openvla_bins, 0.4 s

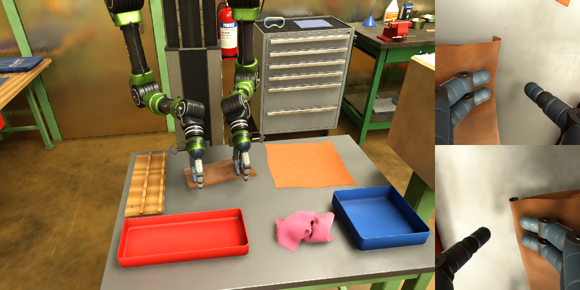R -62 119 1068, 7 96 26, -18 -24 95, 34, tips 0 -29 145, 12 23 145, -12 23 145. L 88 97 1105, 7 96 26, 20 24 -95, 39, tips 0 29 145, 12 -28 147, -12 -27 146. Base. Camera 1560, -4 -84 -54

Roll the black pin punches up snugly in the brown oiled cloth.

129 131 125 128 128 128 90 128 128 128 128 131 129 128 131 129 129 130 125 128 128 128 80 128 128 128 128 128 128 128 128 128 128 128 128
